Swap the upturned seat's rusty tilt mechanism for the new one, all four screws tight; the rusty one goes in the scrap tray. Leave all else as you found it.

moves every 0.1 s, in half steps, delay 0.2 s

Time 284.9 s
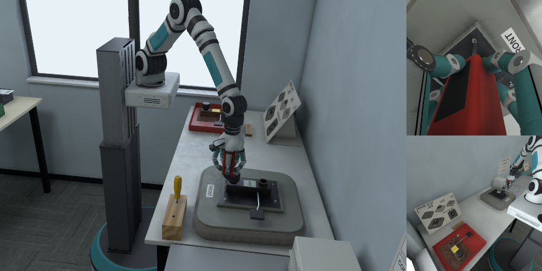C527 R534680539500600500515500599038t500471646i526492646m515522645r486521645l475493645e486549598

R498518509495502496500
R498520509497502497500
R497516503m483466474l539510471
R499514502
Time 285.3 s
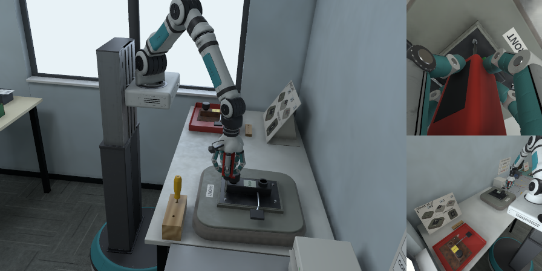C527 R534683540502600498516502599038t500470646i526492646m515522645r485521645l475493645e487549598

R497516503
R497518503i459511468r518466473
Ri460512470m478468472r523467471l538512471
hold
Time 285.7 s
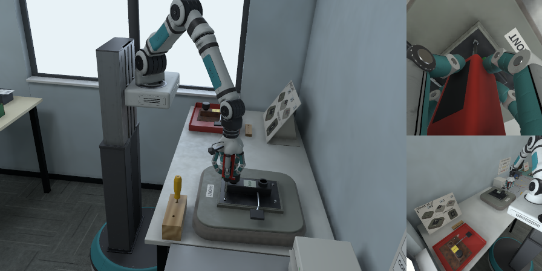C527 R534684540502600497517502599038t500470646i526492646m515521645r486521645l475492645e487550597

hold
hold
hold
R497518503
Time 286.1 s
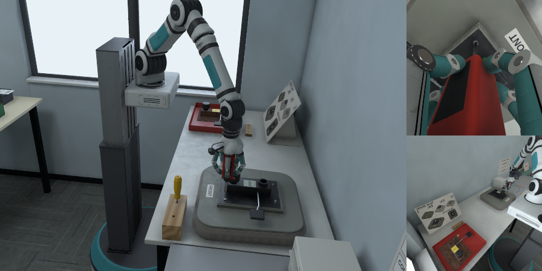C527 R534684539502600497517503599038t500471645i526492645m514522645r486522645l475493645e488550597

hold
hold
hold
hold
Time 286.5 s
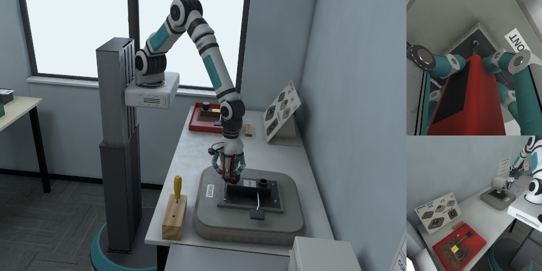C527 R534685539502600497517503599038t500471645i526492645m514522645r486522645l475493645e488550597

R495516503500500500500
hold
R497516503
R497516503
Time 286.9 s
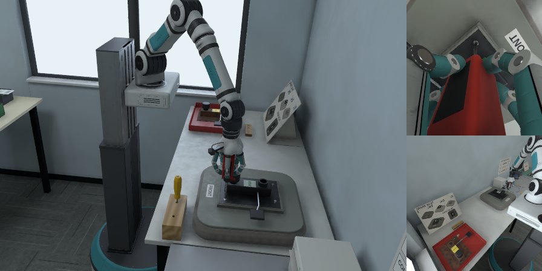C527 R534685539502600497517503599038t500471645i526492645m514522645r486522645l475493645e488550597

hold
hold
R497516503
hold
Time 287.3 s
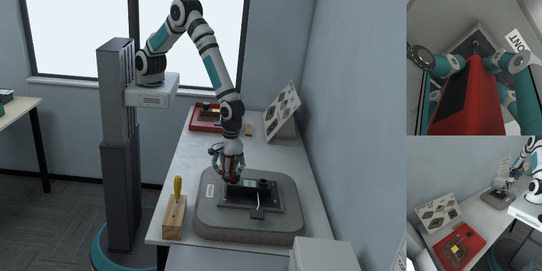C527 R534685540502600497517503599038t500471645i526492645m514522645r486522645l475493645e488550597

R496516502
hold
hold
R497516503
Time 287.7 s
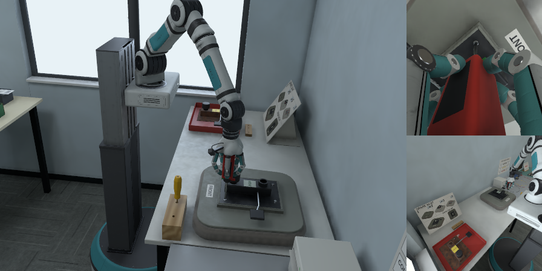C527 R534685539502600497517503599038t500471645i526492645m514522645r486522645l475493645e488550597

hold
hold
hold
Ri460514470m476469472r519465472l538508473
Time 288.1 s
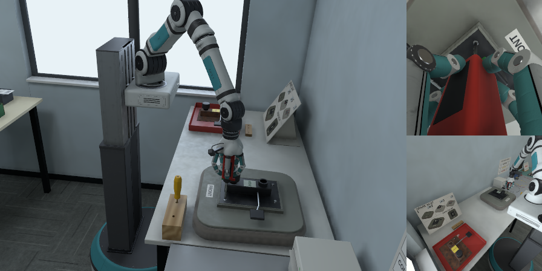C527 R534686540502600497516503599038t500471645i526491646m516521645r488523645l475494645e488550597

Ri460516470m473471472l537506474
Ri460518470r514463473l536503475
Ri460519469m469473471r512463473
Ri460520469r511462473l536501474
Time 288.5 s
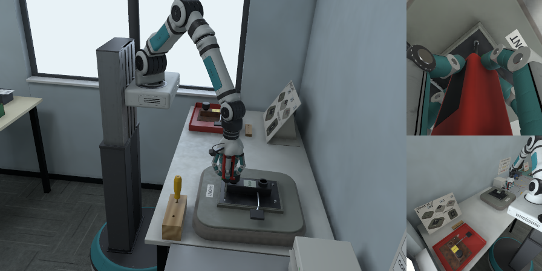C527 R535686540502600497515503599039t500471645i527488646m520518645r493524644l477497644e488550597

hold
R496512502500504500500i460521469m468474471r511462473l536500475
R496508502500492500500
R494502500503478500500i460522469r510461473l537499475
R494500500503472500500
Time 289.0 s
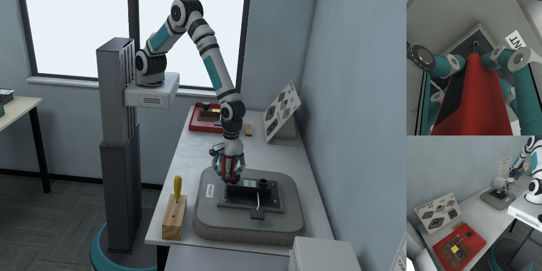C527 R534686540502600496513503599038t500471645i527489646m519519645r492524644l477496644e488550597

R496498502500474500500t501530482i460520467l538502473
R497494500498486499500i460518469m474471472
R499486502500496500500t501530482i461516469r518464471l539506471
R499478502t501530482i461515470m482470475l539507471
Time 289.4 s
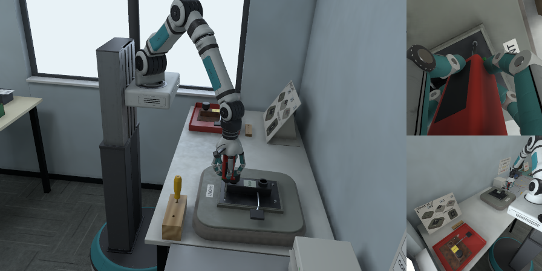C527 R534686540502600497492503600037t500471645i526494646m510522644r486521645l475492645e487550597

R502468501
R507450501498504499500i460510470m484468473r524468470l538513471
R523436501498506499500
R549460505500510500500
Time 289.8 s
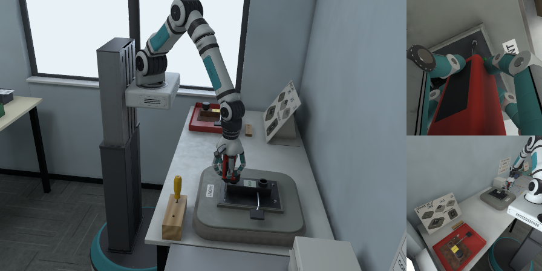C527 R535683539502600498491502600037t500471645i526495646m508523644r484520646l475491645e487550597

R581476501502512501500
R599486500502514501500
R604494501500516500500
R601500502498516499500
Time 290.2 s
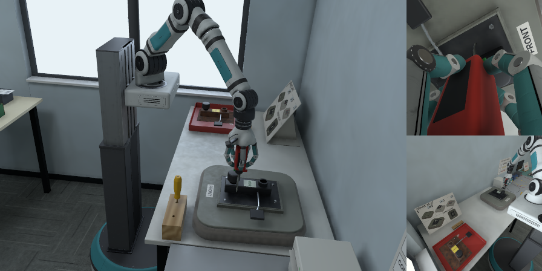C527 R547675539502600498498502600037t500471645i526494646m509522644r485521645l475492645e490549600

R601504502500516497500
R598510502500514497500i461511471m484468474r523467471l539511471
R594516501500512500500
R572520501500510500500
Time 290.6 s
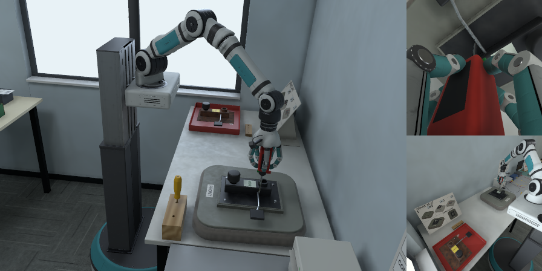C527 R570676539502600498510502599037t500471645i526494646m509522644r485521645l475492645e501559599

R548520502
R521510503
hold
hold
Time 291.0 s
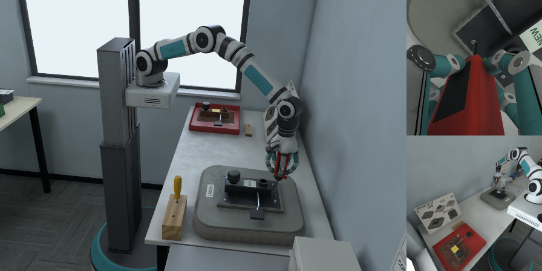C527 R584681540501600498516502599037t500471645i526494646m509522644r485521645l475492645e510573597

hold
R497506503498502496500
R497514503i461512471r522467471l539511471
R497516503
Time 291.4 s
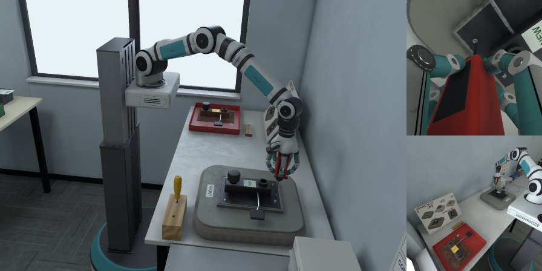C527 R584681540502600498516502599037t500471645i526494646m509522644r485521645l475492645e510573597

R499514502
R499514502
R497516503
R497518503
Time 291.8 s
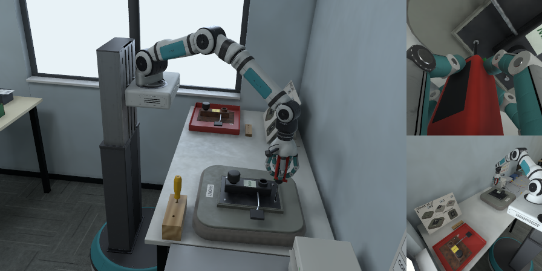C527 R584684540503600497517503599037t500471645i526494646m509522644r485521645l475492645e511574597

hold
hold
R496518502
hold
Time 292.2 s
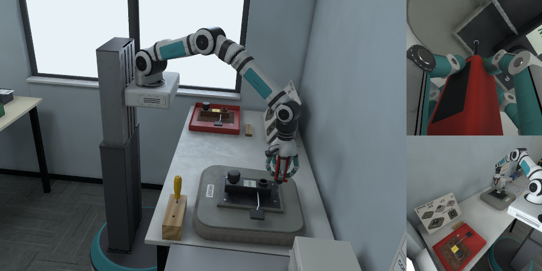C527 R585684540503600497516503599037t500471645i526494645m509522644r485521645l475492645e511575597

hold
R496518502i461511471r523468471l538512471
hold
hold
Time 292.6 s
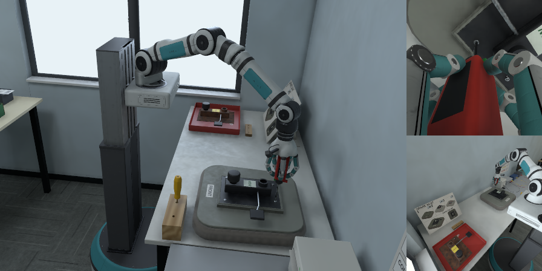C527 R585684540503600497516503599037t500471645i526494645m509522644r485521645l475492645e511575597

hold
R496518502
hold
hold
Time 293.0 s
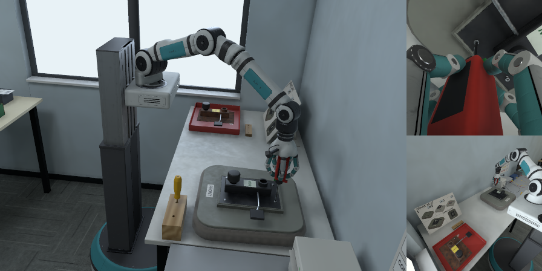C527 R585685540503600497516503599037t500471645i526494645m509522644r485521645l475492645e511575597

hold
hold
R495518503
hold
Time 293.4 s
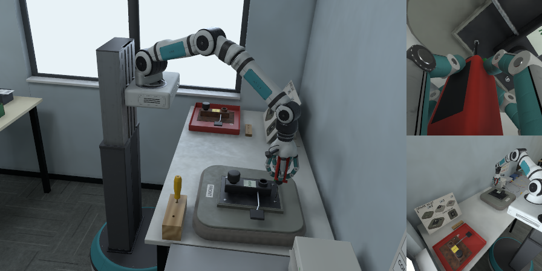C527 R585685540503600497516503599037t500471645i526494645m509522644r485521645l475492645e511575597

hold
hold
hold
R496516502
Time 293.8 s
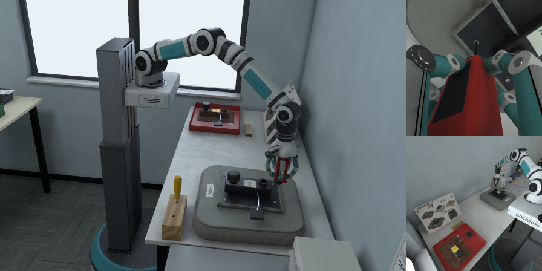C527 R585685540503600497516503599037t500471645i526494645m509522644r485521645l475492645e511575597

R496516502
hold
hold
hold
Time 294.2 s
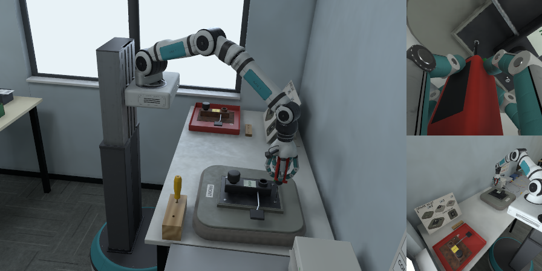C527 R585685540503600497516503599037t500471645i526494645m509522644r485521645l475492645e511575597

hold
hold
hold
Rm481469473r520466471l538509472
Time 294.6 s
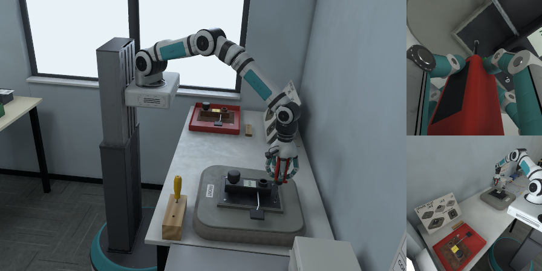C527 R585686540503600497516503599036t500471645i526492646m510521644r487522645l475493645e511576597

Ri460515470m479470473r518465472l538507473
Ri460517470m476471473r515464473l537504474
hold
R495512503501502498500i460520469m474472472r512463473l537502474
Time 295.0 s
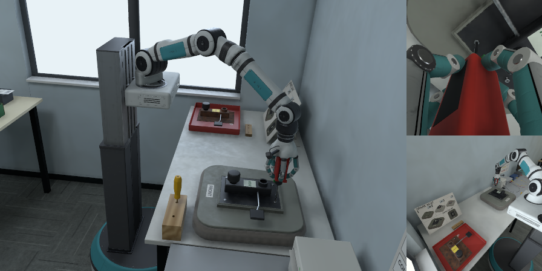C527 R585686540503600497514503599037t500470645i527489646m515519644r492524644l477496644e511576597

R495508503501492498500
R495504503501480498500i460520469m473473472r511462473l537501474
R496502502500472497500
R496498502500472497500t501530482i460519467
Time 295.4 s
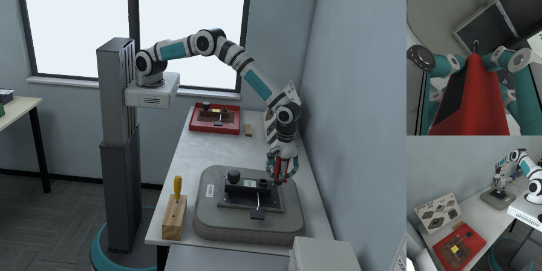C527 R585686540503600497508502600036t500470645i527491646m513520644r490523645l476495645e511576597

R497494500500482500500t501530482i461517469m478471473r516464472l539505473
R499486502t501530482i462515470m481470474l540507471
R499478502
R497466503
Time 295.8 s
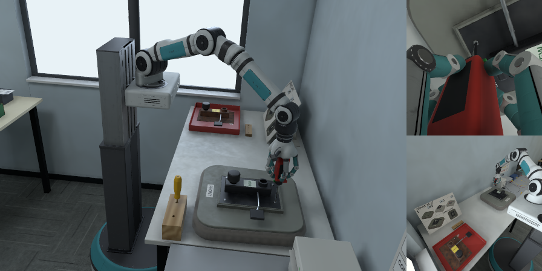C527 R584686540503600498490502599036t500471645i525495645m507522643r484521645l475491646e511575597

R499448510500506497500i461509471m486468474r524468470l539514470
R501430524500510497500
R499450560500516500500
R507482587500522503500
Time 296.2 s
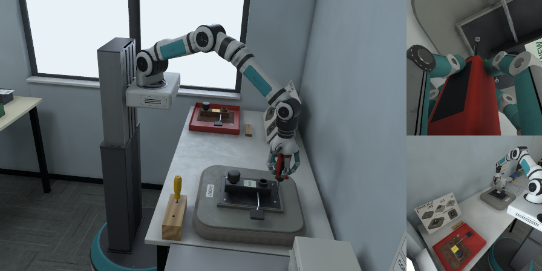C527 R585679540505600498492503600037t500471645i525495645m507522644r484521645l474491646e510572598

R513500603502526501500i461510471l539512470
R510514603502526501500
R504524582502518501500
R502526554500510500500
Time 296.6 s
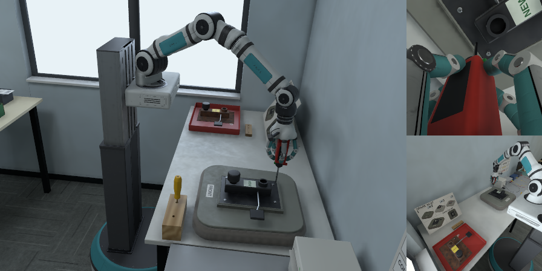C527 R586676559504600497509502600036t500471645i525494645m507522644r485521645l474492646e509562606

R499516523500506500500
hold
R497496500i462511471m485468474r523467471l539511470
hold
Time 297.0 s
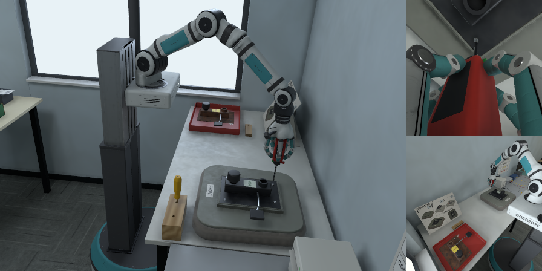C527 R587681569503600497517502599036t500471645i525494645m507522644r485521645l474492646e511561611

hold
hold
R497504500500498497500
R496512502498498496500
R496516502
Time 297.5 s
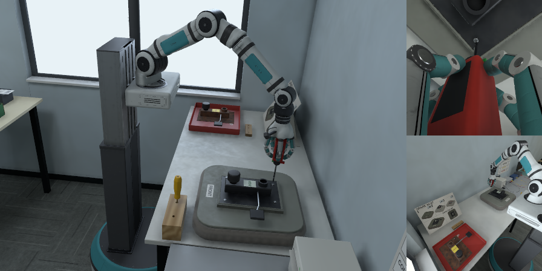C527 R587681569503600497516502599036t500471645i525495645m507522644r485521645l474492646e511561611

R497516503
R499514502
R499516502
R497518500i462512471r522467470l540510470
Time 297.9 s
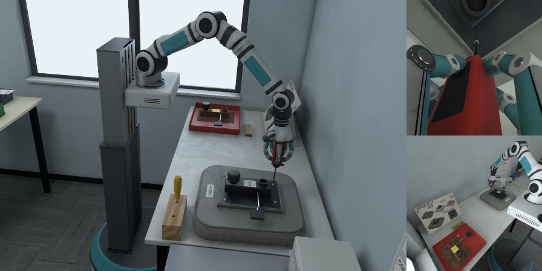C527 R587684569505600497516503599036t500471645i525495645m507522644r485521645l474492646e511562611

hold
hold
R496518502i461509472r524468471l539513471
hold
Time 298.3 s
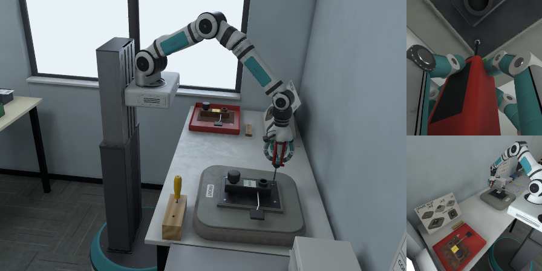C527 R587684569505600496516503599036t500471645i525495645m507522643r484520645l474491646e512562611

hold
hold
hold
hold
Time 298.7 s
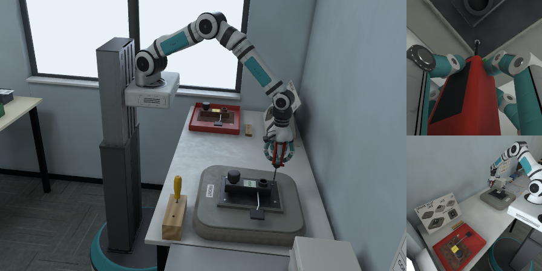C527 R587685569505600496516503599036t500471645i525495645m507522643r485521645l474492646e512563611

R496518502
hold
hold
R494518500501500498500
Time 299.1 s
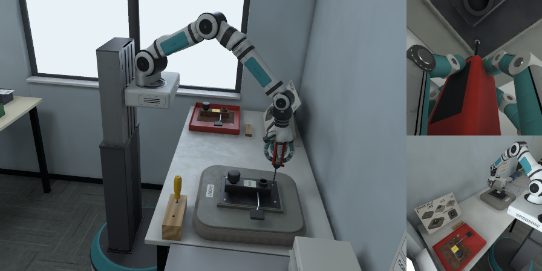C527 R587685569505600496516503599036t500471645i525494645m507522643r485521645l474492646e512563611

hold
hold
hold
hold
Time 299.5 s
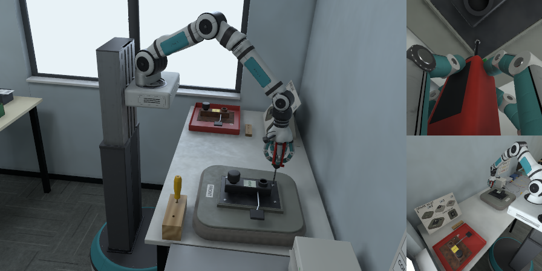C527 R587685568505600496516503599036t500471645i525494645m507522644r485521645l474492646e512563610

hold
R496516502
hold
R496516502
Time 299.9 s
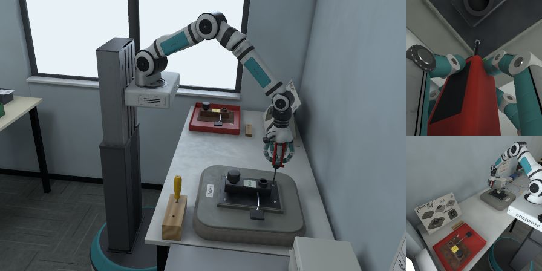C527 R587685568505600497516503599036t500471645i525494645m507522644r485521645l474492646e512563610

hold
hold
hold
R495514503
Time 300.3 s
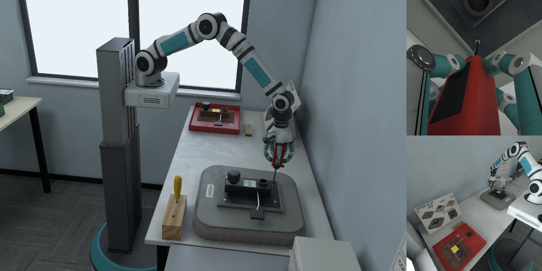C527 R587685568505600497516503599036t500471645i525494645m507522644r485521645l474492646e512563610

hold
hold
hold
Ri461513471r520466471l539509471
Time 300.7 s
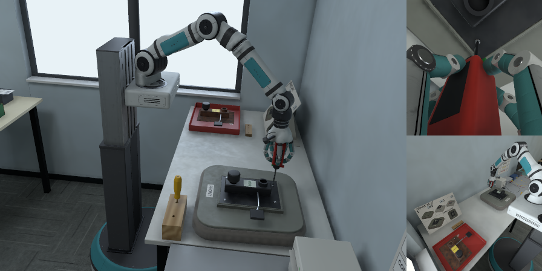C527 R587686569505600497515503599036t500471645i525493645m508522644r486521645l474493646e512563610

Rm481470474l539507472
Ri461516470m478471473r516464472l538505472
hold
R493514502500504500500i461518470r514464473l538503473
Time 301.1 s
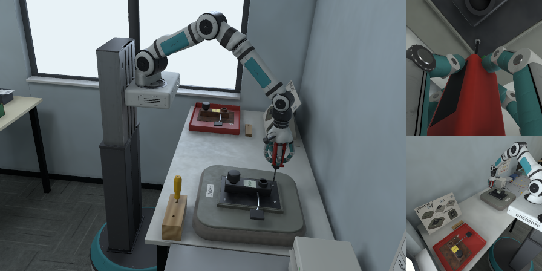C527 R588686569505600497514503599036t500470645i526490645m513520644r491523645l476496645e512563610

R493508502500492500500
R494504500500480500500i461519470m476472473r513463473l538502473
R494502500500474500500
R494498500501474498500
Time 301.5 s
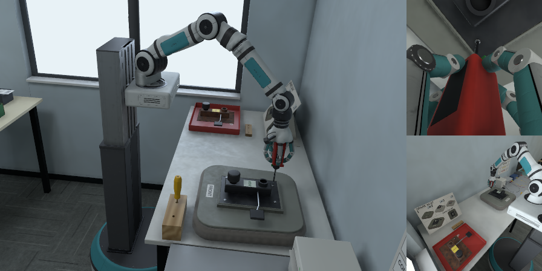C527 R587686569505600497510503600036t500470645i527491645m512520644r490523645l476494645e512563610

R497494500501484498500m480471474r517465472l539506472
R499488502m483470474r520466471l540508471
R499478502
R496468502i463513471m484470475l540510470
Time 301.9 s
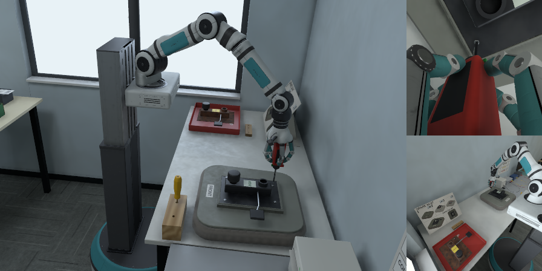C527 R587686568505600498491502600036t500470645i525495645m506522643r484520645l474491646e511562610

R489452504i461509471m487468474r524468470l539514470
R472452508500504500500
R446464512500508500500
R420472516500512500500
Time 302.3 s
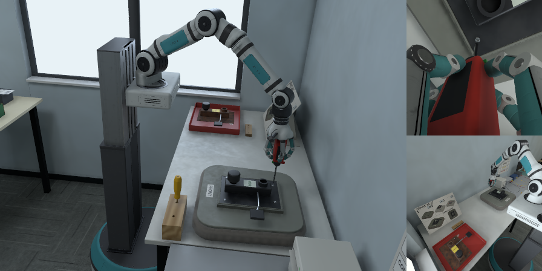C527 R586680569506600498492503600036t500470645i525496645m505523643r484520645l474491646e509559611

R402484519502514501500
R395492521502516501500
R395502521500516500500
R397506520500516500500m486468475r523468471l540512471
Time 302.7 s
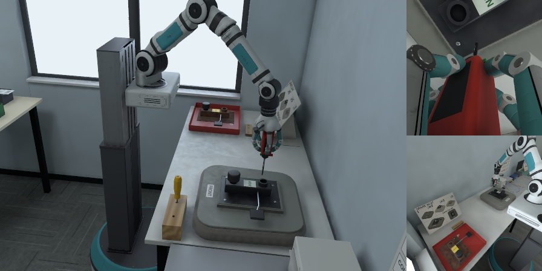C527 R571675572506600498500502600036t500470645i525495645m506522643r485520645l474492646e500548614

R398512521502514501500
R404516521500512503500
R425520515499510502500
R450520510500506500500
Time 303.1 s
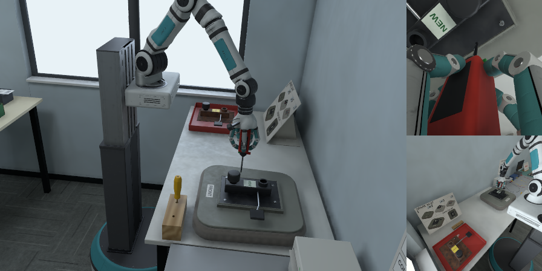C527 R549677576506600497511502599036t500470645i525495645m506522643r484520645l474491646e489539617

R475512505i462511471l540511470
hold
hold
R497504503499500502500
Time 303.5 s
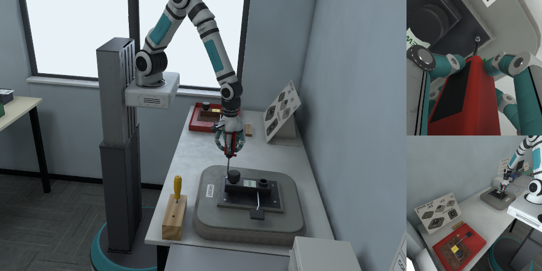C527 R538681578506600497516502599036t500470645i525495645m506522643r484520645l474491646e485537617

R496512505
R496516502497500500500
R497516500
R497514500
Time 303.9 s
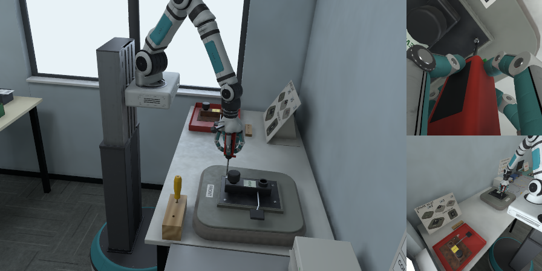C527 R538683579505600496516503599036t500470645i525495645m506522643r484520645l474491646e486538617

R496516502
R497518500
Ri462509472r524468471l539513471
hold
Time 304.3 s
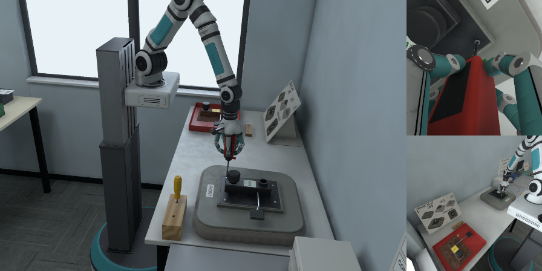C527 R538684579505600495516504599036t500470645i525495645m506522643r484520645l474491646e488538616

R497518500
hold
hold
R496518502
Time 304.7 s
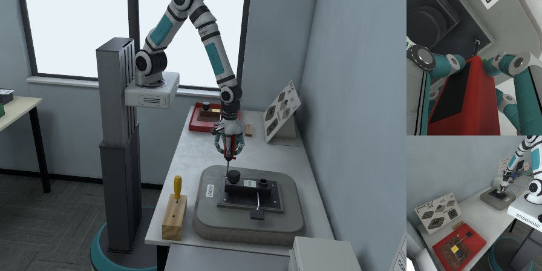C527 R538684579505600495516504599036t500470645i525495645m506522643r485521645l474492646e488539616

hold
hold
R497518500
hold
